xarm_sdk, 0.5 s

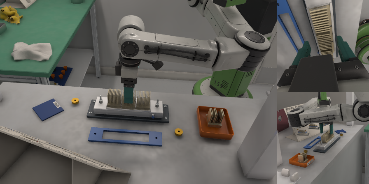R 738 143 104, 1 0 -100, -56 -83 0, 70. Base. Camera 1037 653 608, -42 -64 -65, -85 52 4
arm.set_servo_cartesian([738.3, 143.4, 104.2, -179.8, -0.2, -34.4])
arm.set_gripper_position(636)
base.move(0.0, 0.0, 0.0)

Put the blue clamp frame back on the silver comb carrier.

arm.set_servo_cartesian([774.7, 210.4, 105.3, -179.9, -0.2, -34.4])
